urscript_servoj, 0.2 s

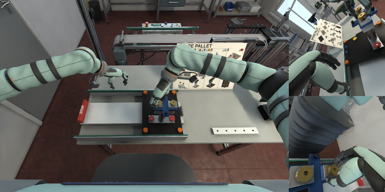R joints 64 42 -66 97 135 -90 -48, 366 -62 250, 1 0 -100, -69 72 -1, 31, tips 13 18 105, 20 61 105, 5 61 105. L joints 57 56 -62 105 92 -58 13, 462 120 250, 0 0 -100, -50 87 0, 46, tips 13 -10 105, 20 -68 106, 5 -69 105. Torso joints 378. Base. Head 0 54. Camera 76 0 718, 57 0 -82, 0 -100 0
servoj([1.1138, 0.7388, -1.1485, 1.6976, 2.3615, -1.5746, -0.8297]) # right
rq_move(157) # right
set_thumb([0.013, 0.018, 0.105]) # right
set_index([0.020, 0.061, 0.105]) # right
set_middle([0.005, 0.061, 0.105]) # right
servoj([0.9868, 0.9832, -1.0739, 1.8383, 1.6028, -1.0088, 0.2237]) # left
rq_move(109) # left
set_thumb([0.013, -0.010, 0.105]) # left
set_index([0.020, -0.068, 0.106]) # left
set_middle([0.005, -0.069, 0.105]) # left
set_torso([0.378])
set_base([0.000, 0.000, 0.0000])
set_head([0.0010, 0.9481])

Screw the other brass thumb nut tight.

servoj([1.2095, 0.6173, -1.2172, 1.5410, 2.5741, -1.9026, -1.0612]) # right
rq_move(187) # right
set_thumb([0.013, 0.023, 0.105]) # right
set_index([0.020, 0.057, 0.105]) # right
set_middle([0.005, 0.057, 0.106]) # right
servoj([0.9862, 0.9840, -1.0735, 1.8396, 1.6027, -1.0082, 0.2236]) # left
set_index([0.020, -0.069, 0.106]) # left
set_base([0.000, 0.000, 0.0001])
